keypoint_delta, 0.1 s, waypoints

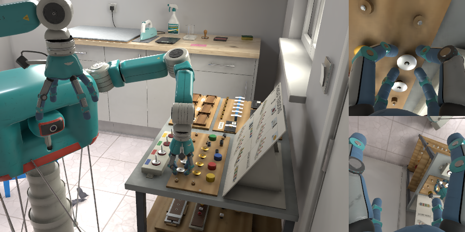R -245 293 678, 0 100 0, 67 0 75, 126, tips 0 -73 123, 72 0 123, 0 72 123, -72 0 123. L 32 627 910, -1 100 0, -72 0 -69, 38, tips 0 26 123, 25 0 123, 0 -26 123, -25 0 123. Base. Camera 1450, 1 42 91, 100 -2 0

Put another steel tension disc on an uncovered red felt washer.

R500500500 L501500500504499506492500494t500495500i496500500m500505500r504500500 B499500500
